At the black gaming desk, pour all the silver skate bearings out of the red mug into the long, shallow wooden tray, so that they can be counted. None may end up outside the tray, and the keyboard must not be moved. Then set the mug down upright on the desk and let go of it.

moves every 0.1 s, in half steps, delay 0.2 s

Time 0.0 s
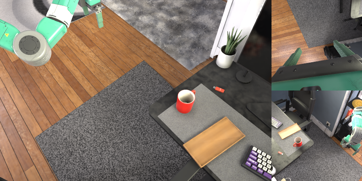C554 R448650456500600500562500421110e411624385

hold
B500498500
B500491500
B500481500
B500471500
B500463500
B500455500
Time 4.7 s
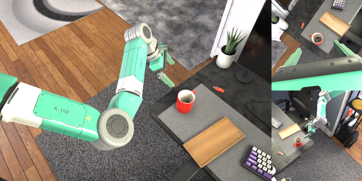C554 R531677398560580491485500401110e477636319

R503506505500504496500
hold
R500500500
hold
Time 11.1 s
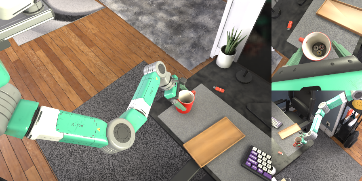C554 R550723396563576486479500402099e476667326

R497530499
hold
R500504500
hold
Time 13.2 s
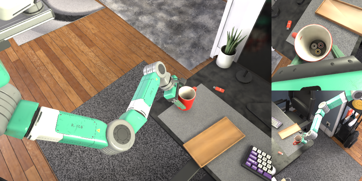C554 R549722395562577487478501403076e477666325

R519480481539542507500e494510488
R522482477540542504500e493512486
R525484474540542504500e492512484
R527486470539544507500
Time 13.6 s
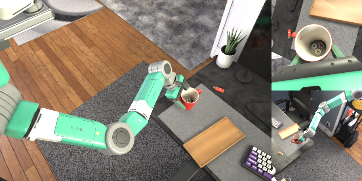C554 R552719393556582490456519413076e476667324

R530488467539544507500
R534488465539544507500
R534490460541544506500
R535492459540542504500
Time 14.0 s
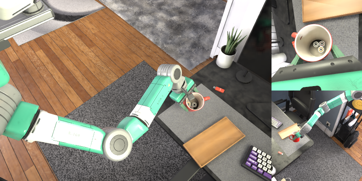C554 R558716387550587498430539441076e474670320

R537494458539542505500e493508481
R537496458539542507500e495504482
R538496456539544507500
R538498456541544506500
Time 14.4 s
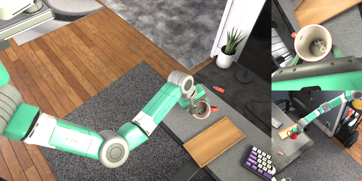C554 R564715379547588507415547475076e472672317

R536504457540544504500
R536504457539544505500
R536506457539544507500
R535506459539542507500
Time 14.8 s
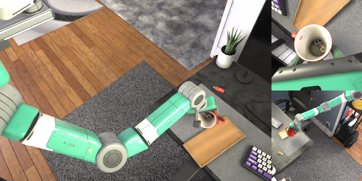C554 R572715370547587517412545514076e470674315

R534510460539542505500
R532510461539544505500e495506491
R529512465539544505500e494506492
R527512466541544506500
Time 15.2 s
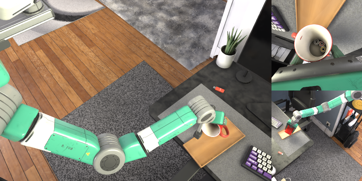C554 R578717363548584525417534545076e470674315

R522514473539540505500
R518516477537538506500
R514514484529532503500
R510510488521524502500
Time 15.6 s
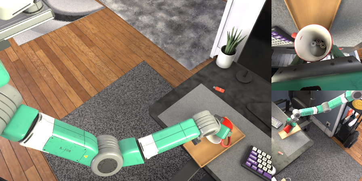C554 R583720357553578532434515573076e468676314

R504506494512514501500
hold
hold
R501496502500500500500
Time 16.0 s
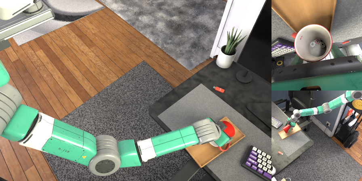C554 R585722354557574535447501585076e466678315

hold
hold
R499496498507500492500
R497494499512500485500
R494496496516498478500
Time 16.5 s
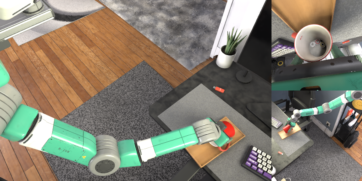C554 R585722355557574535448501585076e466678315

R494496496516498474500
R495496496516500474500
R495496496515502477500
R500494500514500479500
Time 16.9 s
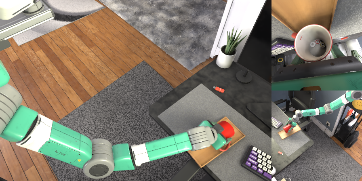C554 R584721354567561542447500585076e458685314

R505494504511500483500
R510494506510500484500
R514496509508500485500e503498496
R517494511509500486500e509494495
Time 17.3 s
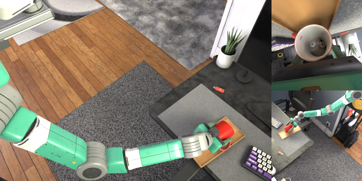C554 R584721354574548547447499585076e455688314

R519492511508500489500
R519492511508500489500
R519494511507500487500
R520494512507500487500
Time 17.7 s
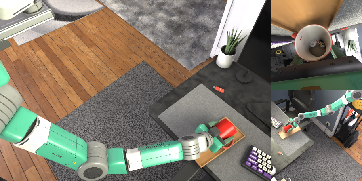C554 R587720356578540549447499585076e456687313

R520492512505500488500
R519492511506500490500
R517494511506500490500
R517496511508500489500
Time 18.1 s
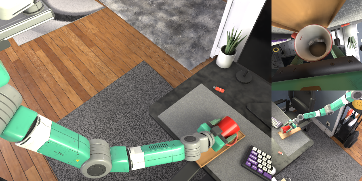C554 R590719358580532550447500585076e459684315

R516494510507500487500
R515492508507500487500
R512490505507500487500
R507486505509500486500
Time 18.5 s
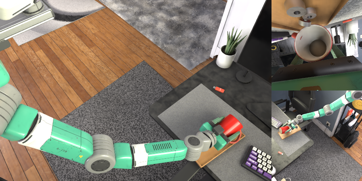C554 R594718360582522552447500585076e463682319

R504484503511502486500
R498484501511502486500
R496486497509502486500
R496490497504500491500
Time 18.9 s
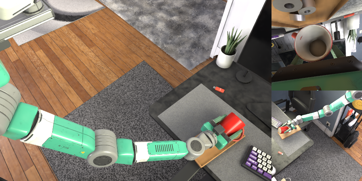C554 R595716361584513553447499585076e464681322

hold
R500498500
hold
hold
